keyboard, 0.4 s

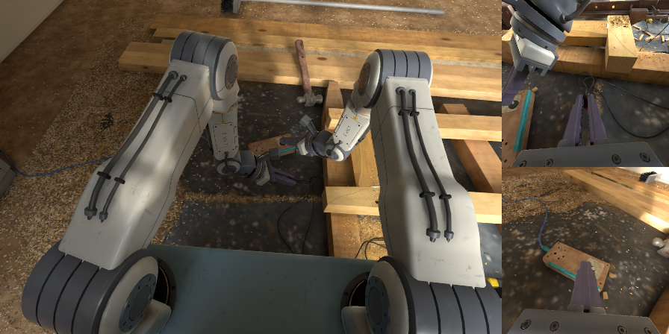R 115 705 596, -51 61 60, 76 -1 65, 0. L 123 702 434, 75 64 14, 18 0 -98, 8. Camera 778, 0 82 57, 100 0 0

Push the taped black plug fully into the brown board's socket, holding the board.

R> r3 s2 L> a48 r5 w80 q4 x8
